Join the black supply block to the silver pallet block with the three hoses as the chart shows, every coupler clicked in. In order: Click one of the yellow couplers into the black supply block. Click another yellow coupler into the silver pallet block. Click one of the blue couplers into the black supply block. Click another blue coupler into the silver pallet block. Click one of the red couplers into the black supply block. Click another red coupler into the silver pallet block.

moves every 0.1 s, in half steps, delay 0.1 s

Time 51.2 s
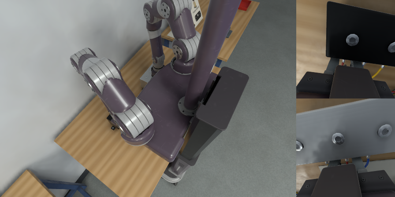C559 R505730430499600501555500584030e503603434 L449730346499600501556500583030e436606361

R501474497498502497500 L501476497498500497500
R504450495495504496500 L502450496495498496500
R503434498494514495500 L502434496495486496500
R503428498494526495500 L502430496494476495500
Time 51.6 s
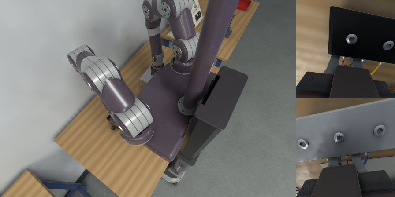C559 R505725430501600499556500583030e503598433 L448725346501600499556501583030e436600360

R500432500494532495500 L498434497492468496500
R499438506495534496500 L492438496493466497500
R503436525499532498500 L475436488497468499500
R506430547503532501500 L456432479501470502500
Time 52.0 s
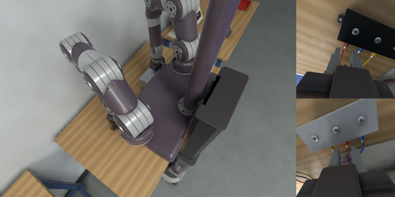C559 R505712430503600495571501570030e505584430 L448711346504600495538503593030e438585357

R508430565504526502500 L441432470505474504500
R508436572507520503500 L436438467506478505500
R508448565507516503500 L442450469505484507500
R506460552506512501500 L455462477502490506500
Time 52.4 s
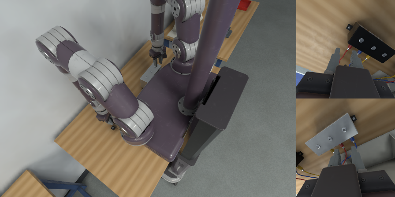C559 R506698443501600498583501555030e513572429 L436697341502600499520500598030e434570342

R506478530503506501500 L475478488499494503500
L492492496
hold
hold
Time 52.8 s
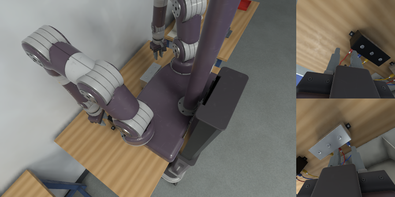C559 R506693450500600500586501551030e516569430 L430692337500600500514500599030e433565335

R501498497
hold
L501500497
hold
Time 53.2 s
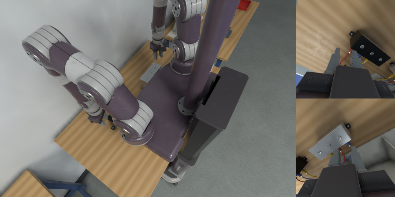C559 R506693450500600500586500551030e516569429 L430692337500600500514500599030e433566336

L499500498
hold
hold
hold
hold
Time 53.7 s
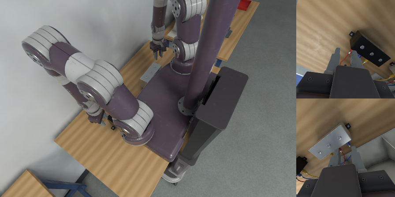C559 R506693450500600500586500551030e516569429 L430693337500600500514500599030e433566335

hold
hold
hold
hold
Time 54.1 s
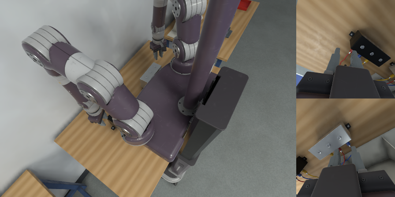C559 R506693450500600500586500551030e516569429 L430693337500600500515500599030e433566335

hold
hold
hold
hold
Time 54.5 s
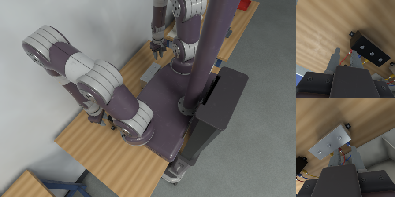C559 R506693450500600500586500551030e516569429 L430693337500600500515500599030e433566335

done
